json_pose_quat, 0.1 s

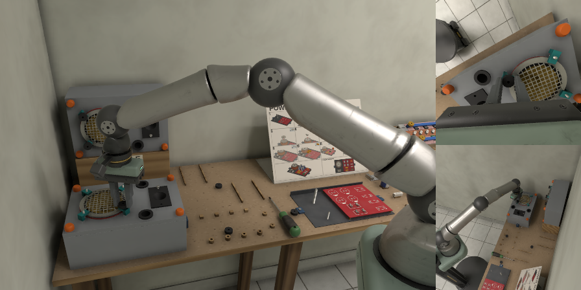R 721 20 156, 0 0 -100, 98 19 0, 23. Base. Camera 295 597 670, 26 -85 -45, -95 -31 4
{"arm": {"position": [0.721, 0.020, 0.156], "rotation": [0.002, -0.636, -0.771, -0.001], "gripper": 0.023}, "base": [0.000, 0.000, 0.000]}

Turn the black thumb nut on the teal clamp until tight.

{"arm": {"rotation": [0.001, -0.794, -0.608, 0.003], "gripper": 0.000}}
